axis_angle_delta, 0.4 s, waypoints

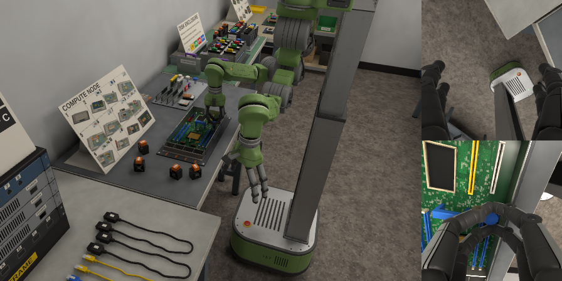R 364 124 57, -4 0 -100, -97 -22 3, 0, tips 19 -3 146, 18 5 146, -18 5 146, -18 -4 145. L 115 607 179, 0 0 -100, 81 -58 0, 126, tips 18 74 147, 18 -74 147, -18 -74 147, -18 74 147. Base. Camera -8 1360 863, 24 -78 -58, -94 -33 4

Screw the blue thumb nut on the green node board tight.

right position: 0.0 0.0 0.0; rotation: -0.04 0.00 -1.00 53.1; thumb: -0.1 3.5 -2.7; index: 0.0 -4.7 -4.3; middle: 0.0 -4.7 -4.3; ring: 0.0 4.5 -4.1
left position: 0.0 -0.1 0.0
base: 0.0 0.0 0.0
